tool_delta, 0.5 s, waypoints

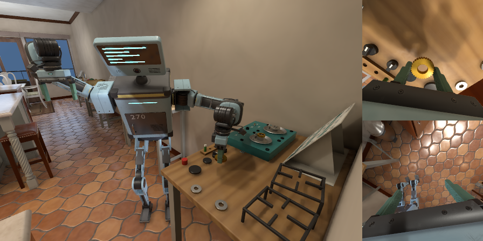R -549 147 724, 0 100 0, -100 0 -6, 110. L 175 428 646, 0 100 0, -35 0 -94, 55. Base. Camera 1343, -1 35 94, 100 2 0

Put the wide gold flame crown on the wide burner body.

R500500500 L587371448500500500490 B500500500
